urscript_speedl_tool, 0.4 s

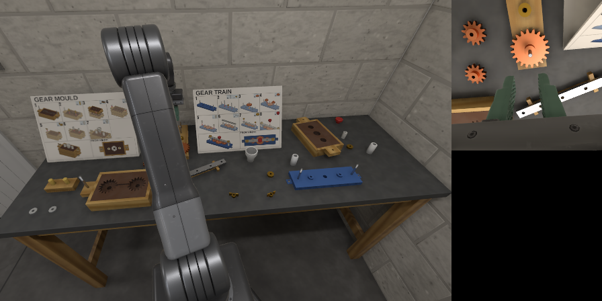R -225 498 734, 0 100 0, 99 0 10, 26. Base. Camera 705, 0 69 73, 100 0 0

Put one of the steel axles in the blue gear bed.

speedl(in_tool([0.207, 0.005, 0.095, 0.00, 0.00, 0.00]), a=5)
rq_move(194)
set_base([0.000, 0.000, 0.000])
